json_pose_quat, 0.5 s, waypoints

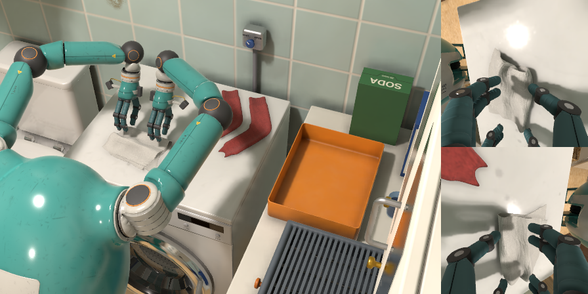R 489 -50 901, -43 0 -90, -90 0 43, 45, tips 0 -32 145, 12 30 146, -12 31 146. L 489 68 904, -43 -2 -90, 90 -2 -43, 45, tips 0 32 146, 12 -30 147, -12 -31 147. Base. Camera -609 -747 2181, 63 28 -72, 38 -92 -3
{"right": {"position": [0.489, -0.050, 0.901], "rotation": [0.154, 0.690, -0.690, -0.155], "gripper": 0.045, "thumb": [0.000, -0.032, 0.145], "index": [0.012, 0.030, 0.146], "middle": [-0.012, 0.031, 0.146]}, "left": {"position": [0.489, 0.068, 0.904], "rotation": [0.147, -0.694, -0.686, 0.162], "gripper": 0.045, "thumb": [0.000, 0.032, 0.146], "index": [0.012, -0.030, 0.147], "middle": [-0.012, -0.031, 0.147]}, "base": [0.000, 0.000, 0.000]}

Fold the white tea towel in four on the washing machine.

{"right": {"position": [0.520, -0.064, 0.945], "rotation": [0.093, 0.698, -0.705, -0.082]}, "left": {"position": [0.520, 0.053, 0.950], "rotation": [0.085, -0.702, -0.701, 0.089], "thumb": [0.000, 0.031, 0.146], "index": [0.012, -0.031, 0.147], "middle": [-0.012, -0.032, 0.147]}}
